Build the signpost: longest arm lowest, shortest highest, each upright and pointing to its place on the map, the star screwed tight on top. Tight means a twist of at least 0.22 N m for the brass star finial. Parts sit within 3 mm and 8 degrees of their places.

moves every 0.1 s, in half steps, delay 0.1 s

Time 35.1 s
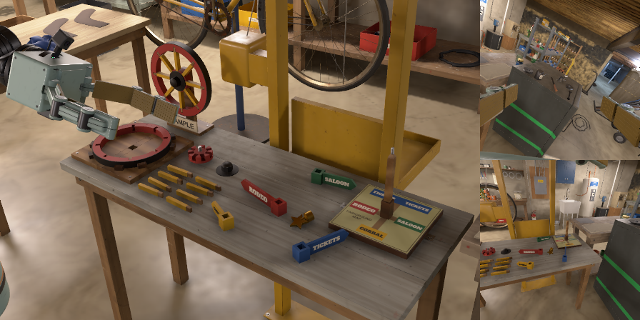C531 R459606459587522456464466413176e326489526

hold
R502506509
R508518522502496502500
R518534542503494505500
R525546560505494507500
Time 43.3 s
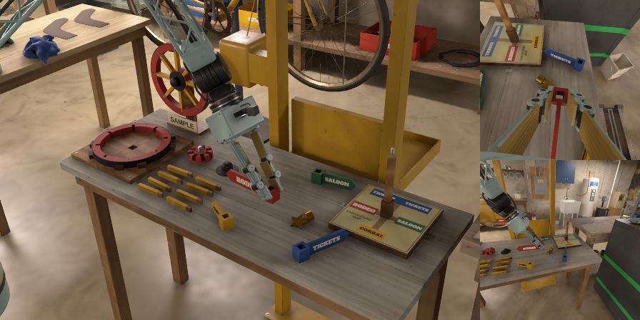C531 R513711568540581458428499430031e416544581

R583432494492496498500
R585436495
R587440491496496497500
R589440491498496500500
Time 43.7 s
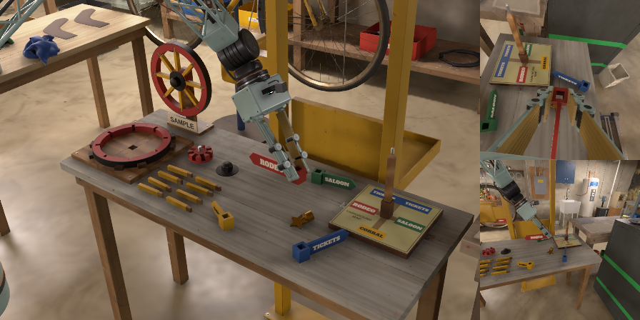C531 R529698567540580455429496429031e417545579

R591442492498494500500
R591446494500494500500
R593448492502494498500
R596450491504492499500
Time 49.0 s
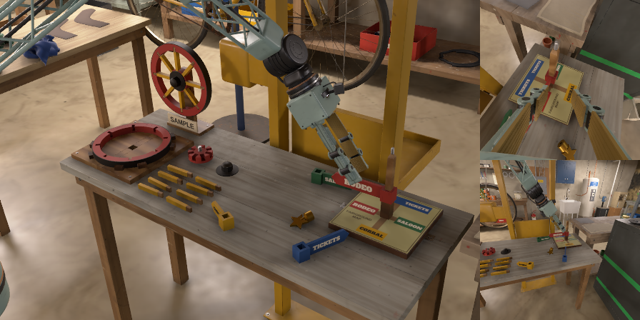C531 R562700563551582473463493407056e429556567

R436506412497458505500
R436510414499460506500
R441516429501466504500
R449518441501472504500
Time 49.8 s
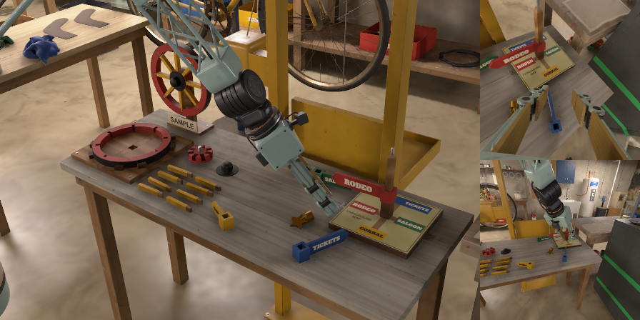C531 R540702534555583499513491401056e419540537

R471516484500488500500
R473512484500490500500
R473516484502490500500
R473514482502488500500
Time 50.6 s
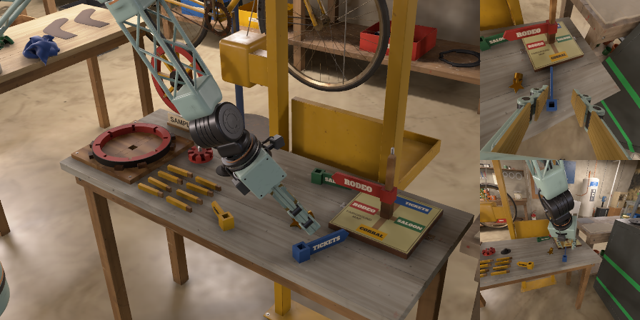C531 R523711524554582518538495408056e418541518

R469554504507484505500
R492542509
R502526509502496502500
R504510503
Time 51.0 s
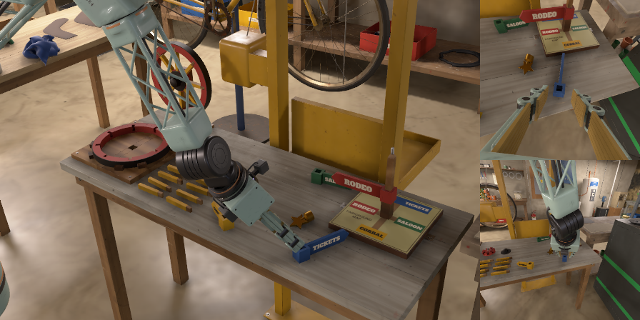C531 R518721525550582526547500412056e422547514

hold
hold
R509518506500500502500
R520534512
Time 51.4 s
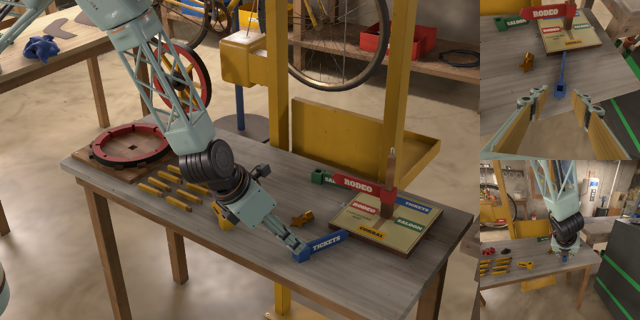C531 R518722525550582527547500412056e422547514

R527548516500500502500
R528542514
R522534511
R517522507
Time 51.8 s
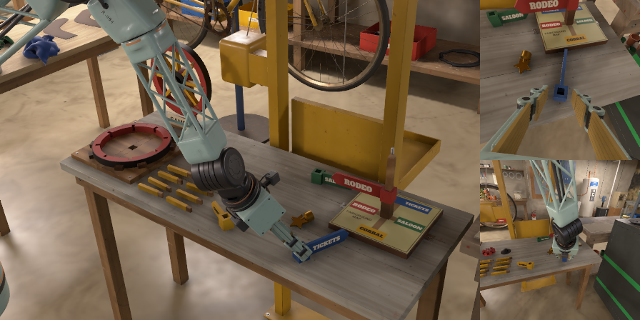C531 R524731528548583527548501412056e430556515

R505510503
hold
hold
R500498500500500500464
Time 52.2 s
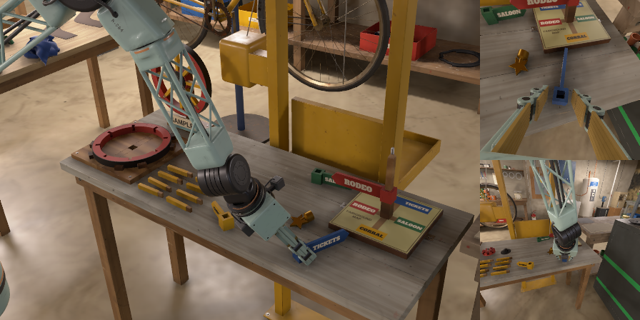C531 R525734529549583527547500412056e431558516

hold
hold
hold
hold
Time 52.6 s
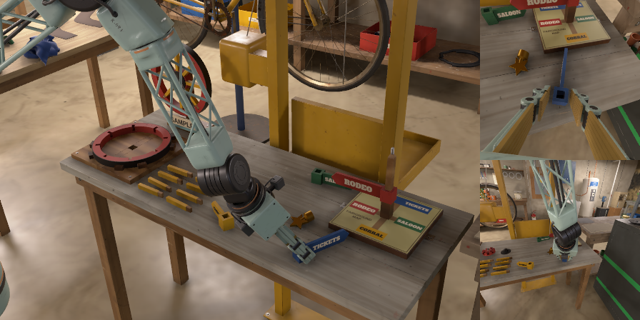C531 R525733529549583527547500412033e431558516

hold
hold
hold
R500482500
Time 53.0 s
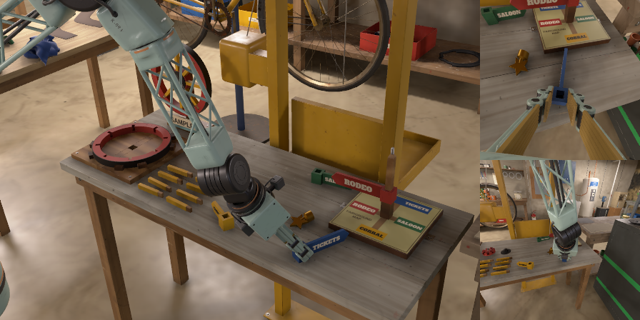C531 R525733529549583527547500412031e431558516

R504460501500500498500
R513434507503498496500
R525420515505496493500
R538412522512492492500
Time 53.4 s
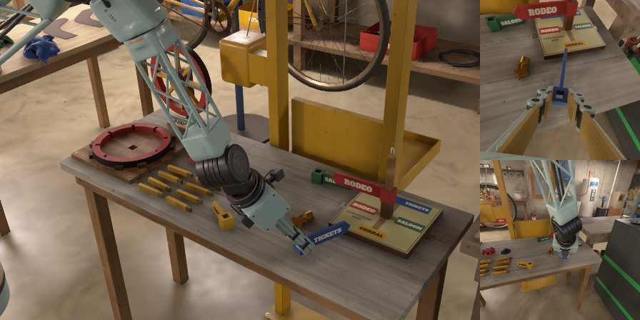C531 R526725529550582527548500412031e427553516

R550412526516488493500
R559418530517484495500
R563420533515482495500
R565422533513482496500
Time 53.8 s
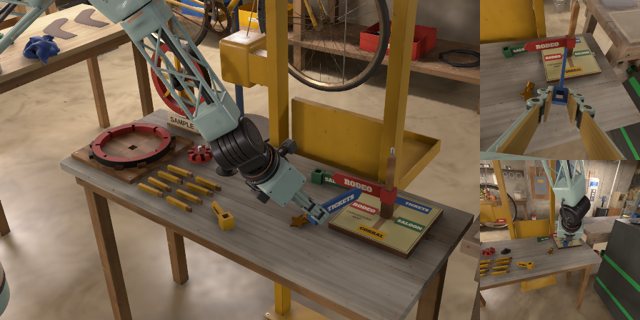C531 R538705536550577540556506417031e423547516

R566424536511482498500
R570428539506482499500
R572430539502482498500
R574434539496484499500
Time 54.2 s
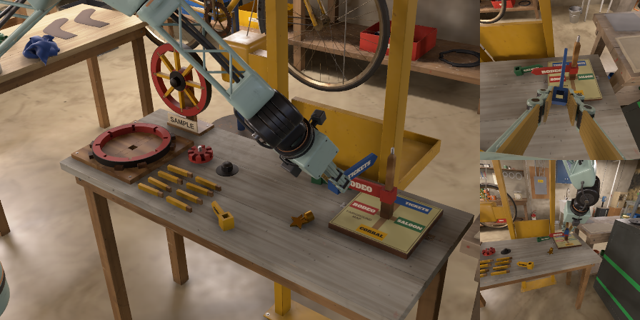C531 R550691542543576549565511425031e425550517

R575436542494484499500
R579442544490486500500
R583446545488490500500
R582460547487492495500
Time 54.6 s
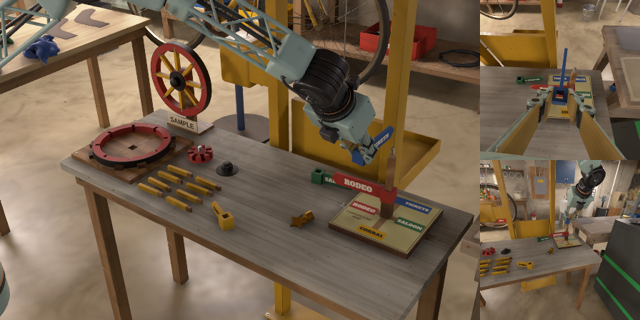C531 R568675552533581549575508434031e434560525

R581474545487494493500
R566494536494498491500
R546508526498500489500
R524508513
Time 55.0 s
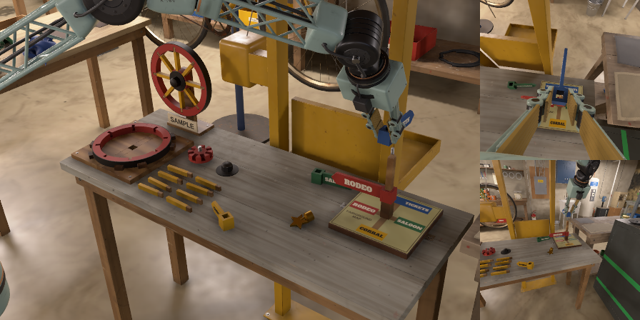C531 R583671560532585542578502437031e441572531

R507502505
R500500500502500498500
hold
hold
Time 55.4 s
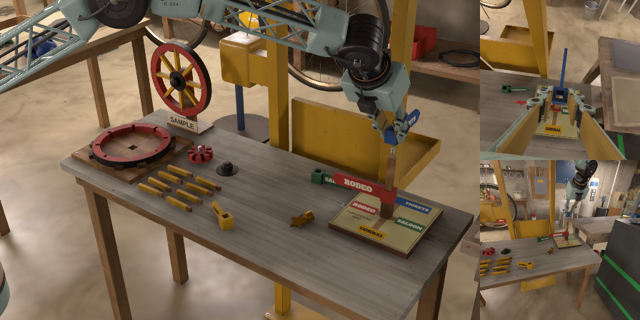C531 R585672561535583543578500437031e441571531

R500514500
R500530500500498500500
R500542500
R500544500
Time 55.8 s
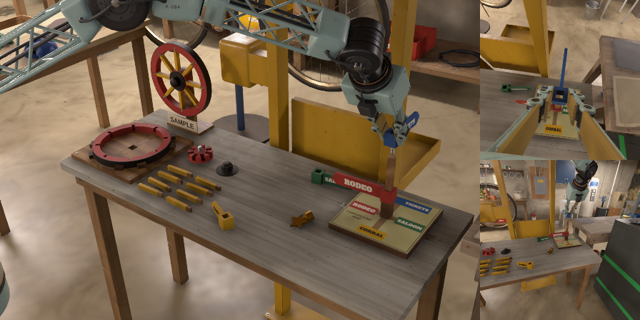C531 R585675561534583544578500438031e442573531

R500544498
R500548498
R500556500
R498568502
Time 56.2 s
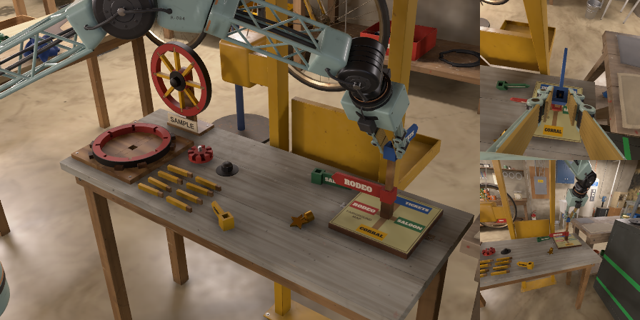C531 R585684561535583544578500438031e444577531

R498574500
R498574500
R498558500
R498546500
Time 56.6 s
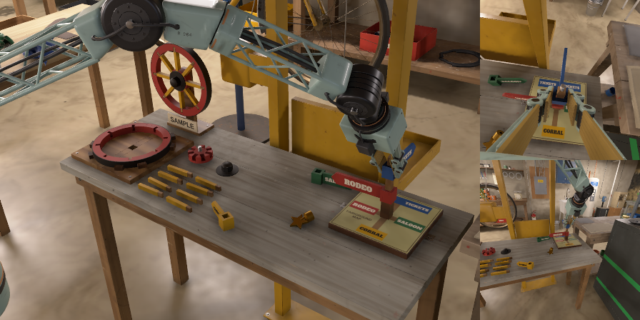C531 R585701561535583544578500438031e447585531

R498530500
R498522500
hold
hold
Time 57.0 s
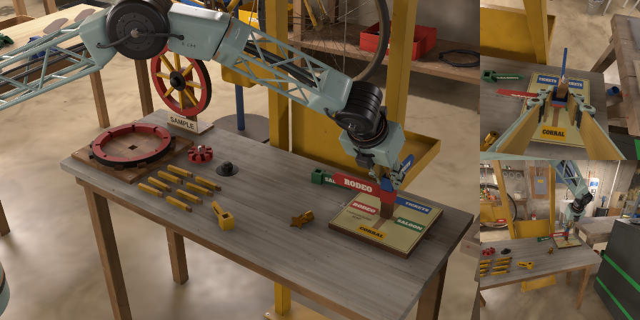C531 R585707561535583544578500438031e448587530

hold
hold
R498502502500500500525
hold
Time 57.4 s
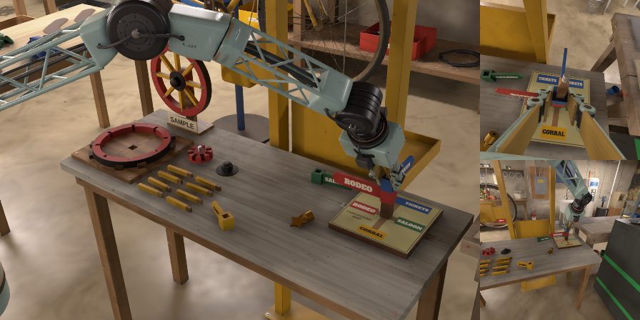C531 R585707561535583544578500438031e448587531

hold
R500500500
hold
hold
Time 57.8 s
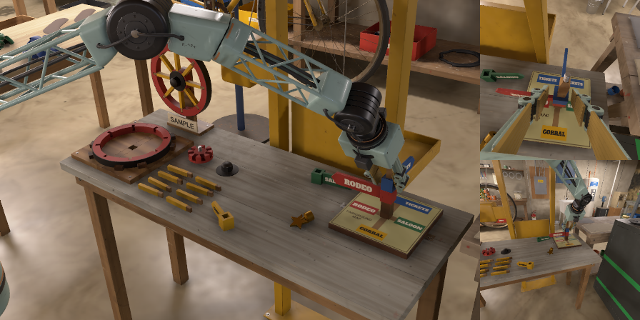C531 R585707561535583544578500438056e448587531

R495494493
R485484483
R471470470500500502500
R460462463
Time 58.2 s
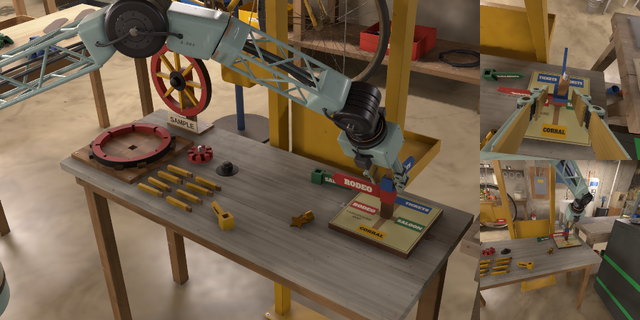C531 R583706559535583544578500438056e447585530

R443466470491494504500
R419476488480486508500
R408488510467476510500
R409496527458468508500
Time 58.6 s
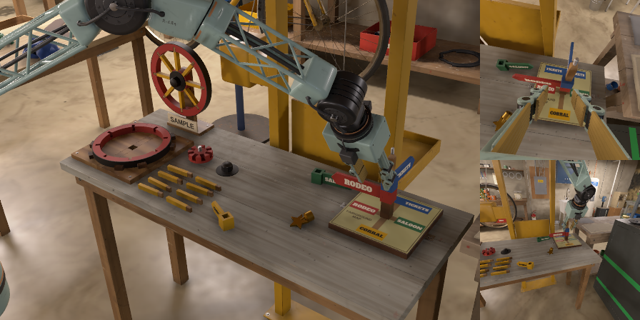C531 R571699553532586540581497441056e440571528

R418504541454462507500
R425508550454460507500
R432510556454458507500
R438512563454456505500
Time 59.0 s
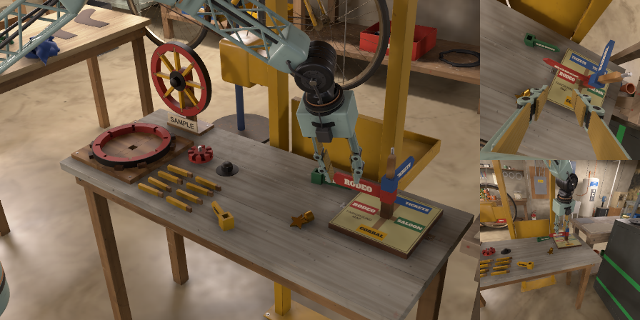C531 R551700562522596517594484470056e432556547

R448514567457456502500
R454516568459454500500
R459516571459454500500
R467516575462454498500
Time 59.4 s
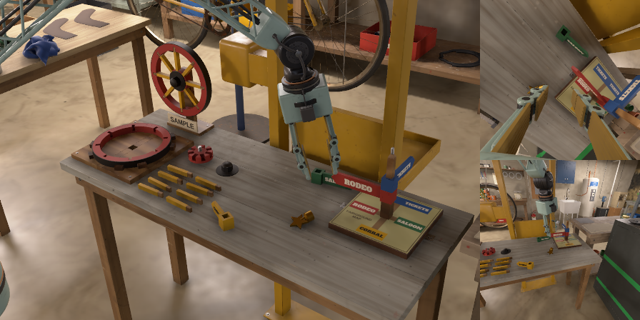C531 R540703576521598495598480508056e427552565

R474518578464452499500
R476520577464452497500
R482520580466452495500
R486522581469452494500
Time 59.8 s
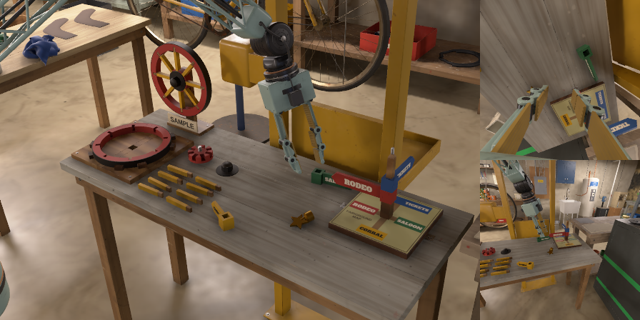C531 R534707592528594479587485546056e423554583

R496524583469452494500
R500528582471450492500
R509534579475454493500
R516538573479462492500
